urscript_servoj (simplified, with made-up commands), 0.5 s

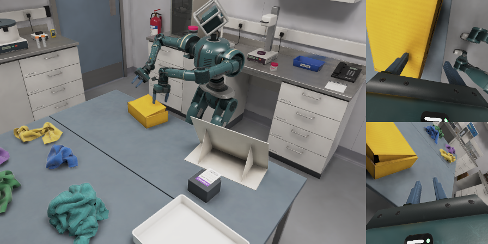R joints 57 84 -86 123 -10 -20 35, 487 -301 146, 86 31 -41, 51 -43 75, 30. L joints 90 8 -101 90 81 -76 -8, 451 -40 107, 15 -2 -99, -99 3 -15, 90. Torso joints 402. Base. Camera 1474 1386 1028, -56 -64 -53, -77 64 4
right: servoj([0.9952, 1.4744, -1.5071, 2.1428, -0.1794, -0.3574, 0.6056])
right: rq_move(185)
left: servoj([1.5644, 0.1404, -1.7679, 1.5730, 1.4124, -1.3332, -0.1361])
left: rq_move(47)
set_torso([0.402])
set_base([0.000, 0.000, 0.0000])

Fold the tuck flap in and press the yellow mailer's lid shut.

right: servoj([0.8509, 1.4427, -1.2870, 1.9577, -0.0949, 0.1736, 0.4732])
left: servoj([1.5200, 0.1323, -1.7962, 1.5606, 1.3718, -1.3017, -0.1264])
left: rq_move(48)
set_base([0.000, 0.000, -0.0004])
